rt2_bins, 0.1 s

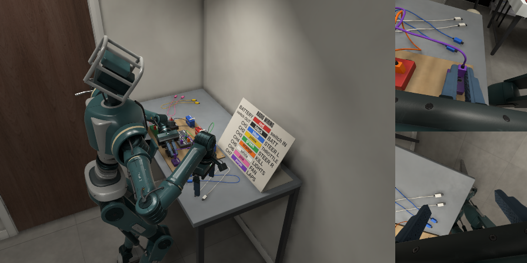R 260 -417 205, -1 1 -100, -81 -58 0, 110. L 282 -30 68, -1 -88 -47, -100 0 0, 13. Base. Camera -169 -1259 1109, 35 74 -57, 90 -43 -1

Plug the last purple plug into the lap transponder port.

0 128 128 128 128 128 128 0 127 128 125 128 128 128 255 128 128 128
